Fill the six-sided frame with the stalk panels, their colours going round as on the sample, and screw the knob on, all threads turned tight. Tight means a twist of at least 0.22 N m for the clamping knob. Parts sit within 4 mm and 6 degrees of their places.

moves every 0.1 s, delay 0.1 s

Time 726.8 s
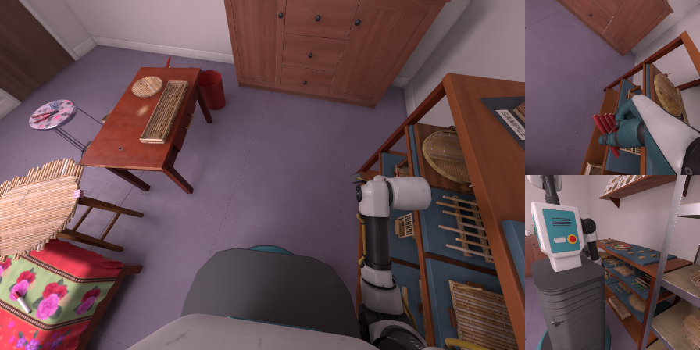C562 R585649305502598483546515587000t520527628i520541564m506536573r487607621l481534563e560630220

R499476499e497474499
R499476500e497475499
R499477500e497475499
R499476499e498475499
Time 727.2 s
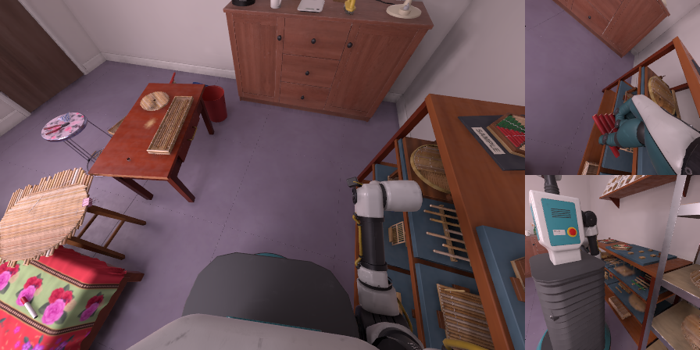C559 R585652312502598483547514587000t520527628i520541564m506536573r487607621l481534563e559631226

R499476499e498475499
R499475499e499475500
R499476499e499476499
R499477499e499476499
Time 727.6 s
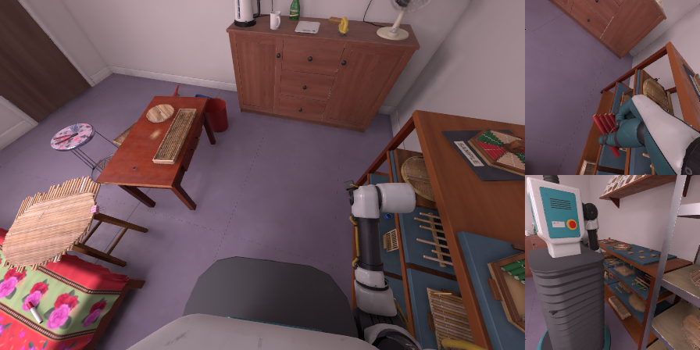C557 R586654316502598483547515587000t520527628i520541564m506536573r487607621l481534563e559633231

R500478499e499476499
R500478500e499476499
R499476500e499476500
R499476499e499476500
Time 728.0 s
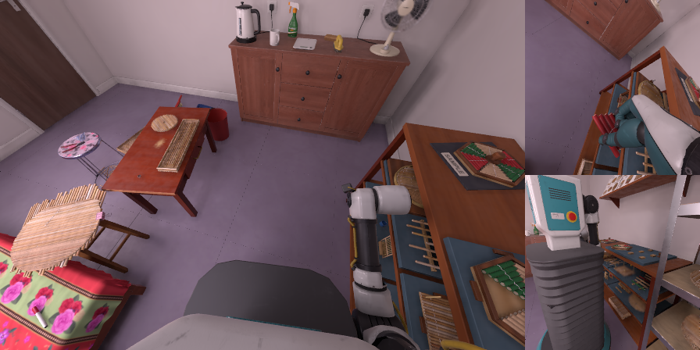C555 R586656320502598483547515587000t520527628i520541564m506536573r487607621l481534563e558633235

R499477499e499476499
R499477499e499476499
R499475499e499476500
R499476499e499476500
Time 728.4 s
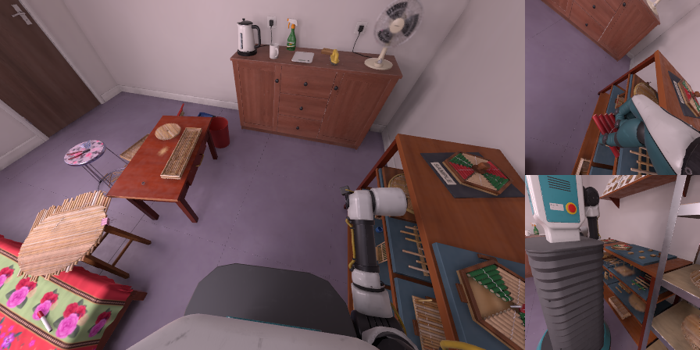C553 R587657324502598483547515587000t520527628i520541564m506536573r487607621l481534563e558634238

R499477499e499476500
R499477500e499476500
R499477500499500500500e500476500
R499477499e500476500
